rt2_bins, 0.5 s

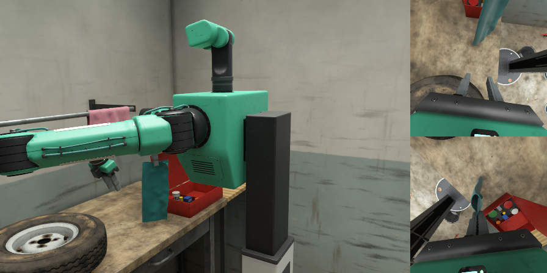R 429 -60 299, -4 -7 -100, 85 -52 0, 3. L 461 154 251, -3 -42 -91, -100 8 0, 38. Base. Camera -492 971 656, 53 -83 -17, -84 -54 -2

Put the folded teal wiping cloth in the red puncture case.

0 130 121 136 127 129 198 255 128 128 128 128 128 128 166 128 128 128
